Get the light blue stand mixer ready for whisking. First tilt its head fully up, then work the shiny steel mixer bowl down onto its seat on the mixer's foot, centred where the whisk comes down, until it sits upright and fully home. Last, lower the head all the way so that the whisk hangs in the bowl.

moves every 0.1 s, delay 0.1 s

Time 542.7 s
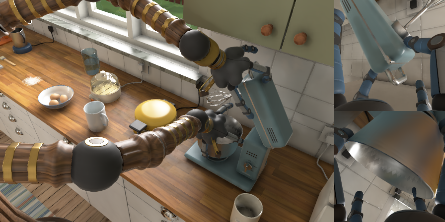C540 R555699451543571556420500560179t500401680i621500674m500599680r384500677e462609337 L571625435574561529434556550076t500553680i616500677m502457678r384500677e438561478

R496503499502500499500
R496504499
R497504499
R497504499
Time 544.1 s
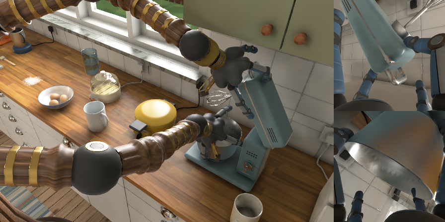C540 R555703452543569558420500560179t500400680i620501674m498599680r384500677e461613337 L571625435574561529434556550076t500552680i616500677m502457678r384500677e438561479

R496500498t500499500i500500499m501501500e499501504
R496499499t500498500m501501500e498501503
R496497500t500498501m500502501 L496496499
R495498500t500495500i506500498m500506500r493500497
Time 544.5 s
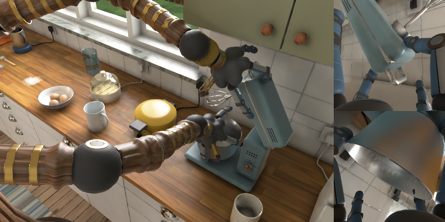C540 R555703452543569558420500560184t500398679i620501674m499602680r385500677e461612337 L571625435574561529434556549076t500552680i616500677m502457678r384500677e438561479

R496497500t500494500i514500493m500506500r483500491
R495498498t500495499i519500489m501505499r481500489
R491498492i516500489r484500490
R486498485t500499500i511500492r487500490
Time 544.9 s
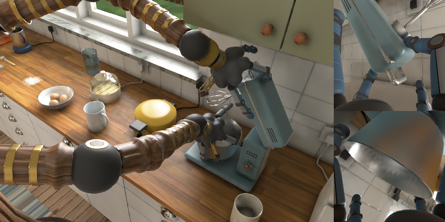C540 R554702451543569558420500560196t500392679i637501665m499608679r368500668e461610336 L571625435574561529434556549076t500552680i616500677m502457678r384500677e438561479

R480498477t500499500i506500495r490500491
R474498470i504500497m500501500r493500494
R469499463r495500496
R465500458 L496496500
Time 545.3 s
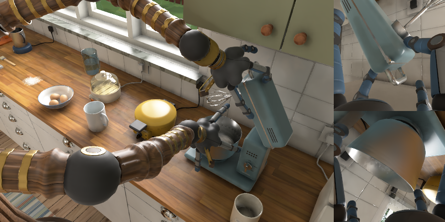C540 R548702442544569558420500560196t500391679i644500659m500609679r356500659e462605325 L571625435574561529434556549076t500552680i616500677m502457678r384500677e438561479

R465499455500500501500 L493498502500500498500
R468497454e490497450 L489502505498500496500e498502509
R473495453e489490454 L482507510496501493500t500472489m498530486e495502520
R477492452e488485457 L476513515494500491500t500476491m497532486e491504529
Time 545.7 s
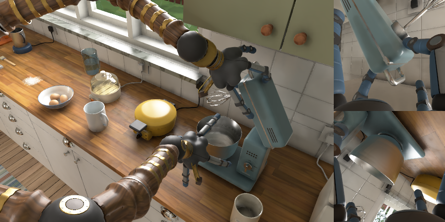C540 R533700420544569557421500561196t500391679i646500658m500610679r354500657e456606293 L570626436577558528437561548076t500547679i616500677m504451679r384500677e436561484

R480489452e487479460 L471519519492500489500e489511536
R483488451e486474464 L469525521490500487500t500480492m495535485e487522542
R486488453e487471469 L469530521489500486500e487532542
R488489457e487470474 L470533520488500486500e487541540
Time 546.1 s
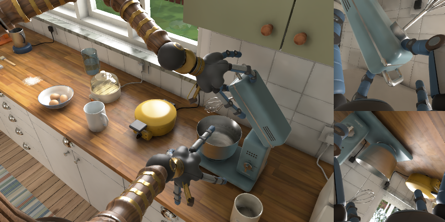C540 R526695398544569557421500561196t500391679i646500658m500610679r354500657e448599274 L560634443586546521450577539076t500546679i616500677m504450679r384500677e430568502

R490490462 L472536519488500485500e487549536
R491491467 L474539517488500485500e486557532
R492493473 L477540515488500485500e485561528
R494494479 L481540513489500486500e485565520
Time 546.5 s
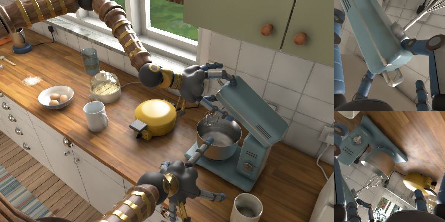C540 R522690382544569557420500561196t500390679i646500658m500610679r354500657e442590263 L551648450595528514469592524076t500546679i616500677m503450679r384500677e423591517

R496498488 L484540510490500487500e486564512
L486538509490500488500e487558506
L489535507491500489500e488550502
L492531505492500491500e490545498
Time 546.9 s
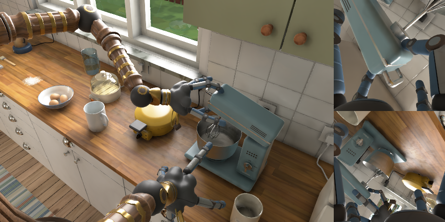C540 R521689378543569558420500560196t500390679i646500658m500610679r354500658e441587262 L546662454599510511488599509076t500546679i616500677m503450679r384500677e417615522

L493526503494500493500t500480493m495535485e493537495
L495522502495500494500e496529493
L496518501495500495500e497523493
L497515501496500496500e498517494
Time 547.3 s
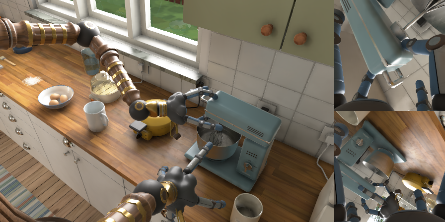C540 R521689378543569557420500560196t500390679i646500658m500610679r354500658e441587262 L544670455599500510500600501076t500547679i616500677m502451679r384500677e414627520

L498512500e500513494
R498500500 L498509500498500499500e500510495
Le501506496
hold
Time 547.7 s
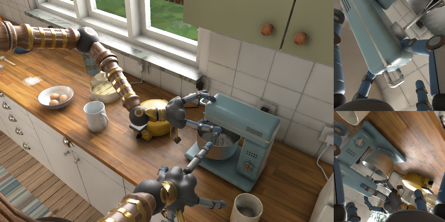C540 R521689378543569557420500560196t500390679i646500658m500610679r354500657e441587262 L544673456599497510504600499076t500546679i616500677m502450679r384500677e413630520

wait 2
Lm495535484
R499501501
R500502502
R500502502
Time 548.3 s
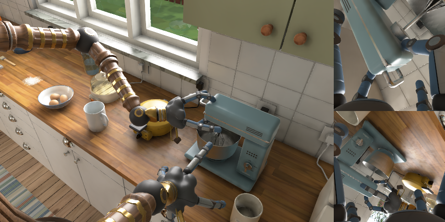C540 R521689378543569558420500560196t500390679i646500658m500610679r354500658e441587262 L544673455599497510503600499076t500546679i616500677m502450679r384500677e413630520

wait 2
L498506499t500487496m496526490
L498504499t500496499m499508498
L498502500t500501500m500500501
L497501499t500502500m500499500
L493500499t500502500m500499500e500498501
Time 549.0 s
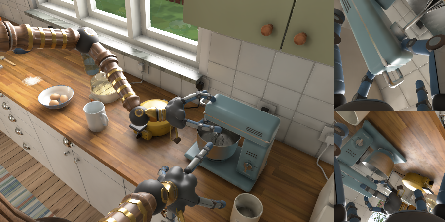C540 R521690378543569558420500560196t500390679i646500658m500610679r354500658e441587263 L544673456599497510503600498079t500547679i616500677m503449679r384500677e413630520

L486499498t500502499m499499499e498498503
L478498497t500507499i509500496m499495499r491500496e493500507
L471498497t500514500i517500491m498489500r484500492e491501509
L465497497t500517500i517500490m498485500r483500490e488501511
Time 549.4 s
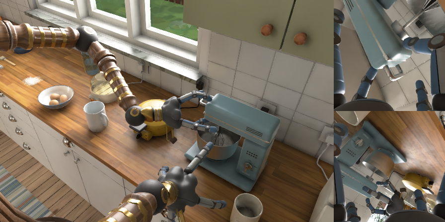C540 R521690378543569558420500560196t500390679i646500658m500610679r354500658e441587262 L537673455599498510503600498089t500554679i621500675m502445679r380500675e409630524

L461496495t500516500i512500492m499483500r484500489e486502512
L460497495i510500493m499489500r486500490e486503511
L463497496500500499500i510500492m500495500r489500492e487503510
L467498496i508500493r493500495e489503508
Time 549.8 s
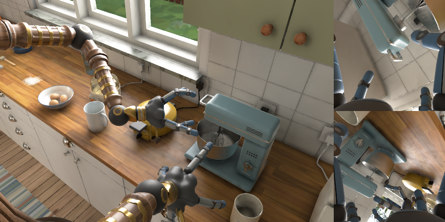C540 R521690378543569558420500560196t500390679i646500658m500610679r354500658e441587263 L520671453599498510503600498124t500572679i639500664m500428679r359500662e403630529

L470498497e491502506
L474499497i505500496r499500499e493501505
L480499498
L489499499i505500496
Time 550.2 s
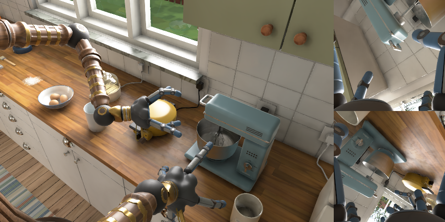C540 R521690378543569558420500560196t500390679i646500658m500610679r354500658e441587263 L508670452599497510503600498125t500572679i643500661m500428679r355500658e398631532

L496500499r499500499
hold
L499501500
Li502500498
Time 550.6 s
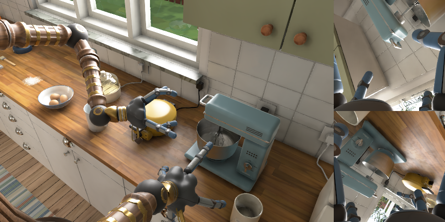C540 R521690378543570557420500560196t500390679i646500658m500610679r354500658e441587263 L507669452599497510503600498125t500572679i644500659m500428679r354500658e398632532

hold
hold
hold
hold
